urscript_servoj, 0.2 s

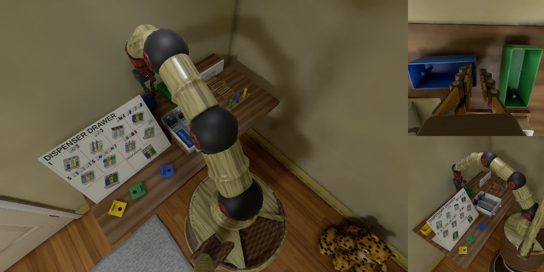R joints 8 41 20 64 0 55 -12, 751 -100 73, -1 0 -100, 7 -100 0, 15. Torso joints 203. Base. Camera 30 146 857, 36 -32 -87, -66 -75 0
servoj([0.1390, 0.7069, 0.3505, 1.1250, 0.0010, 0.9587, -0.2102])
rq_move(226)
set_torso([0.203])
set_base([0.000, 0.000, 0.0000])

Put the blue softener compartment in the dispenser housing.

servoj([0.1391, 0.7134, 0.3529, 1.1235, -0.0008, 0.9539, -0.2053])
rq_move(255)
set_base([0.000, 0.000, -0.0001])
